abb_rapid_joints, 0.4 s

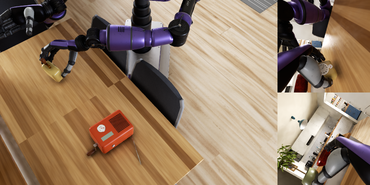R joints 27 42 -1 143 -22 -83 138, 741 -600 383, 99 2 14, 2 -100 1, 168, tips 26 -18 216, 37 182 218, 7 183 219, -22 184 213, -49 181 180. L joints 96 -7 -88 76 84 -32 -55, 736 -441 88, 55 -44 -71, 54 83 -9, 104, tips 27 -17 218, 37 -147 220, 7 -147 219, -22 -146 212, -48 -145 191. Torso joints 247. Camera 1614 158 1330, -52 -6 -85, -12 99 0
T_ROB_R: MoveAbsJ [26.6,41.9,-0.6,142.6,-22.2,-83.3,138.2], vmax, fine, tool0;
T_ROB_R: g_MoveTo 168.0;
T_ROB_R: Set_thumb [26.2,-18.5,216.2];
T_ROB_R: Set_index [36.9,182.3,218.3];
T_ROB_R: Set_middle [6.9,183.1,219.3];
T_ROB_R: Set_ring [-21.9,183.8,212.8];
T_ROB_R: Set_little [-49.1,180.7,180.0];
T_ROB_L: MoveAbsJ [96.2,-6.7,-87.8,75.8,84.3,-32.0,-54.7], vmax, fine, tool0;
T_ROB_L: g_MoveTo 104.0;
T_ROB_L: Set_thumb [27.4,-16.7,217.7];
T_ROB_L: Set_index [36.6,-147.2,219.5];
T_ROB_L: Set_middle [6.5,-146.7,219.0];
T_ROB_L: Set_ring [-21.5,-146.1,212.4];
T_ROB_L: Set_little [-47.9,-144.6,191.3];
Set_torso [247.0];

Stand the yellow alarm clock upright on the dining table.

T_ROB_R: MoveAbsJ [26.7,41.9,-0.6,142.7,-22.1,-83.4,138.1], vmax, fine, tool0;
T_ROB_L: MoveAbsJ [94.8,-7.4,-89.1,75.4,84.2,-29.6,-65.4], vmax, fine, tool0;
T_ROB_L: g_MoveTo 89.3;
T_ROB_L: Set_thumb [25.4,-43.7,215.7];
T_ROB_L: Set_index [36.0,-132.0,219.0];
T_ROB_L: Set_middle [6.8,-138.7,217.8];
T_ROB_L: Set_ring [-21.5,-144.2,212.2];
